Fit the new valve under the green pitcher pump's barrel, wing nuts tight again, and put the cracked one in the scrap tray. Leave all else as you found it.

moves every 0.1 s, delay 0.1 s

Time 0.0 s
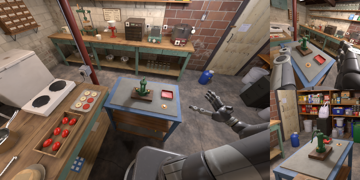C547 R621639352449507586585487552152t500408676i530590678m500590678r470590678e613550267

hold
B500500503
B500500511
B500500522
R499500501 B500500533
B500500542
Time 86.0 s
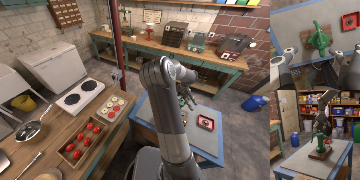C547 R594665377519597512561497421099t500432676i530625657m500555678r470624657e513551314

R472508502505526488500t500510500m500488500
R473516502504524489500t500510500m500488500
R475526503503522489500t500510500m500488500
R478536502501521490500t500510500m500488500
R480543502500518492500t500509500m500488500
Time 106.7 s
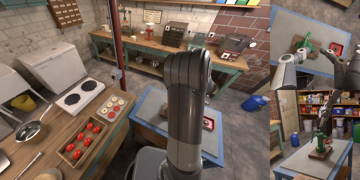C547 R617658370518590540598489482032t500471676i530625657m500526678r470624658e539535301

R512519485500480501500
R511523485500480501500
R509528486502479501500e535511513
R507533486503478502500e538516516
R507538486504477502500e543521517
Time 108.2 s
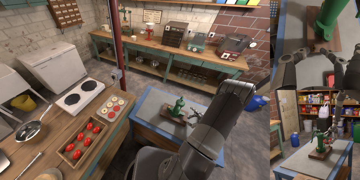C547 R628713349455582536556493583032t500471676i530625657m500526678r470624658e604574314

hold
R499500500500500500500
hold
hold
R500504500500499500500t500505500m500495500r500501499
R501508500500498500500
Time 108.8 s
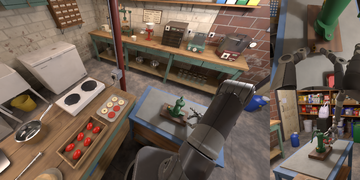C547 R628713349455582536555493583031t500472676i530625657m500526678r470624658e604575314

R501512500500496500500m500495500
R501514500500496500500t500505500m500495500
R502513501500497500500t500504500m500495500
R501509500500497500500t500504500m500495500
R501505500t500504500m500495500
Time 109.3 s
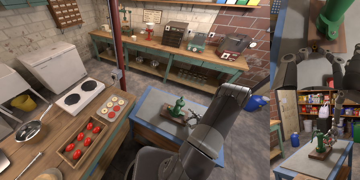C547 R628720349453582533549493587016t500479676i530625657m500518678r470623659e607581315

Rt500504500m500495500
Rt500504500m500495500
Rt500504500m500495500
Rt500504500m500495500
Rt500504500m500494500
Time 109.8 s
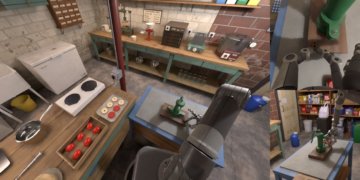C547 R628720349453582533549493587004t500484676i530625657m500511678r470623659e607582315

Rt500504500
Rt500504499i500499501m500493497
Rt500514494i500494505m500478488r500498501
R500499500t500523488i500493506m500464477r500495504
R500496500t500526485i500493506m500461474r500492507
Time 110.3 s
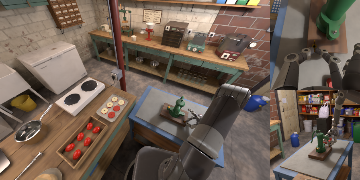C547 R628720349453582533549493587000t500487675i530621660m500508678r470618663e607581315

R500492501t500526486i500492506m500461474r500493505
R499484502i500492506r500495504
R499476503i500492506r500495503
R499470506i500492505r500494504
R499469509i500492505
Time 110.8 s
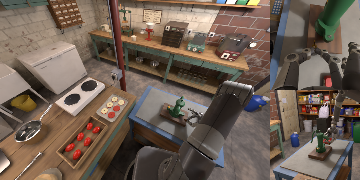C547 R628710350453582533549493587000t500488675i530610669m500508678r470609670e604574314

R498475515500501500500i500492505r500494503e487486502
R497483521500502500500i500492504r500496502e487494507
R496490526500503501500
R496495526500503501500r500495502
R497499520500502500500i500496502
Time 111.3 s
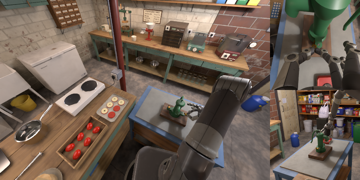C547 R627701362454582535552493585000t500488675i530599675m500508678r470602673e597570317

R498502512
R500503506i500496502m500460474r500495502
R500503502501501500500
hold
hold
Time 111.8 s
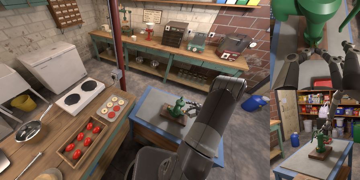C547 R626703366455582536554493584000t500487675i530595676m500508678r470595676e597571318

R500500500
hold
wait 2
R500501499500501500500
R500503499500503500500
R500505500500504500500
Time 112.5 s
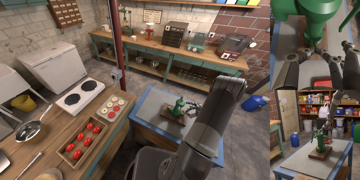C547 R626703365455582537555493583000t500487675i530595677m500508678r470595676e597571318

R500507500500503500500
R500507500500502500500
R500507499
R500505500
R500503500
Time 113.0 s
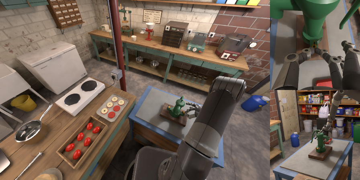C547 R626707365457582538558493581000t500488675i530595677m500508678r470595676e598573319

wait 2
Rt500513494m500478489
Rt500499500m500499500
Rt500498500m500501500
Rt500498500m500503500
R500501500t500497499m500503499
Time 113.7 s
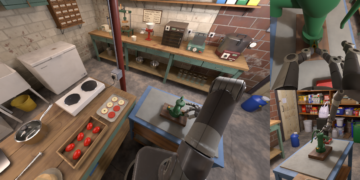C547 R626707365457582538558493581002t500485675i530595677m500510678r470595676e598573319

Rt500492500i500509496m500510500r500509496
Rt500481500i500517491m500518500r500517491
Rt500476501i500521487m500524500r500517491
Rt500472501i500519487m500527500r500516489
Rt500482500m500520500r500514489
